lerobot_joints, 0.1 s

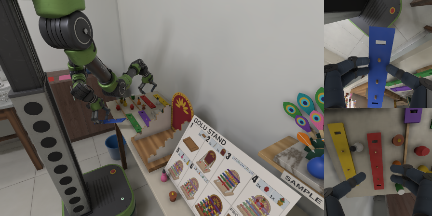R joints -47 31 68 -29 -73 -131, 534 198 92, -3 -1 -100, -100 -1 3, 49, tips 0 -33 130, 12 32 131, -12 32 131. L joints -93 -33 131 -39 -107 -51, 158 24 55, 13 -31 -94, 80 60 -8, 32, tips 0 24 129, 12 -25 131, -12 -25 131. Torso joints 637. Base. Camera 64 -911 666, 41 76 -51, 88 -47 -1
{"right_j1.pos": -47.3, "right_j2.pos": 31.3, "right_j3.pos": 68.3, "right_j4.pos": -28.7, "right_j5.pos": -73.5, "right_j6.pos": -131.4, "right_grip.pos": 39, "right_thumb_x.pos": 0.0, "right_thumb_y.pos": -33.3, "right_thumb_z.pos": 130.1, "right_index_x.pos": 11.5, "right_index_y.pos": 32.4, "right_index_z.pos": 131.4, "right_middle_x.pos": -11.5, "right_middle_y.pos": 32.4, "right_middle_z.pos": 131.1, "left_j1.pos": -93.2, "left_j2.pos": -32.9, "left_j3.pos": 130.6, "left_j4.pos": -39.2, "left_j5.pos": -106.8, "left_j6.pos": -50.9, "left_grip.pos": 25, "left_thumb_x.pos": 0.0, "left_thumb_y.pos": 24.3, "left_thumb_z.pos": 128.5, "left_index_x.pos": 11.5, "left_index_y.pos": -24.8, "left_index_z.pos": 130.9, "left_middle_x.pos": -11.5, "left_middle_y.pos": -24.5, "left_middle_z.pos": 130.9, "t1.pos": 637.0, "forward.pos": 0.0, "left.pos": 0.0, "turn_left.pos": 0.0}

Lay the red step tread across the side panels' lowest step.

{"right_j1.pos": -46.7, "right_j2.pos": 30.6, "right_j3.pos": 62.4, "right_j4.pos": -29.6, "right_j5.pos": -67.4, "right_j6.pos": -127.8, "right_grip.pos": 39, "right_thumb_x.pos": 0.0, "right_thumb_y.pos": -33.2, "right_thumb_z.pos": 130.1, "right_index_x.pos": 11.5, "right_index_y.pos": 32.1, "right_index_z.pos": 131.3, "right_middle_x.pos": -11.5, "right_middle_y.pos": 32.7, "right_middle_z.pos": 131.2, "left_j1.pos": -93.2, "left_j2.pos": -32.9, "left_j3.pos": 130.5, "left_j4.pos": -39.2, "left_j5.pos": -106.8, "left_j6.pos": -50.8, "left_grip.pos": 14, "left_thumb_x.pos": 0.0, "left_thumb_y.pos": 17.7, "left_thumb_z.pos": 125.8, "left_index_x.pos": 11.5, "left_index_y.pos": -20.1, "left_index_z.pos": 129.0, "left_middle_x.pos": -11.5, "left_middle_y.pos": -18.7, "left_middle_z.pos": 128.2, "t1.pos": 637.1, "forward.pos": 0.0, "left.pos": 0.0, "turn_left.pos": 0.0}
